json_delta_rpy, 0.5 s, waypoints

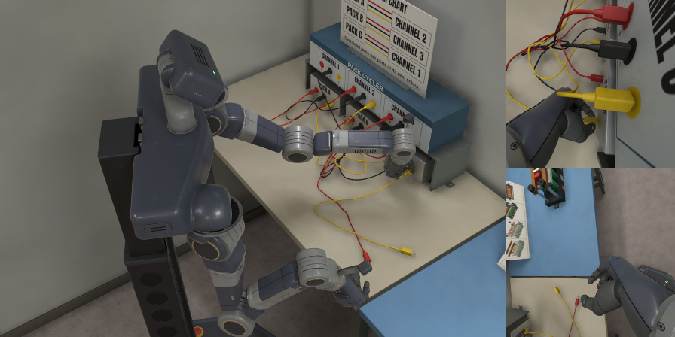R 421 -212 1030, 52 73 -43, 18 -59 -78, 13, tips 15 27 124, 15 67 125, 6 43 74, -10 41 66, -22 39 60. L 692 271 901, 67 9 -74, 65 -56 51, 0, tips 9 -38 123, 16 -60 126, 7 -45 64, -10 -42 56, -22 -42 51. Base. Camera 137 -1082 2266, 3 73 -69, 99 -10 -6

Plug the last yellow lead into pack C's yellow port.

{"right": {"position": {"x": 0.9, "y": 0.3, "z": -0.3}, "rotation": {"roll": 0.0, "pitch": 0.1, "yaw": 0.0}, "thumb": {"thumb_x": 0.3, "thumb_y": -0.2, "thumb_z": 0.0}, "index": {"index_x": -0.1, "index_y": 0.3, "index_z": 0.1}, "middle": {"middle_x": -0.1, "middle_y": 0.2, "middle_z": 0.3}, "ring": {"ring_x": 0.0, "ring_y": 0.1, "ring_z": 0.0}, "little": {"little_x": 0.2, "little_y": 0.0, "little_z": 0.1}}, "left": {"position": {"x": 9.4, "y": 2.6, "z": -0.8}, "rotation": {"roll": 0.2, "pitch": -0.6, "yaw": 0.0}, "thumb": {"thumb_x": 8.3, "thumb_y": -22.8, "thumb_z": -9.4}, "index": {"index_x": 4.9, "index_y": 26.8, "index_z": -12.1}, "middle": {"middle_x": 0.0, "middle_y": 0.0, "middle_z": -0.2}, "ring": {"ring_x": -0.2, "ring_y": -0.2, "ring_z": 0.8}, "little": {"little_x": 0.3, "little_y": -0.2, "little_z": -0.2}}, "base": {"forward": 0.3, "left": 0.1, "turn_left": 0.0}}
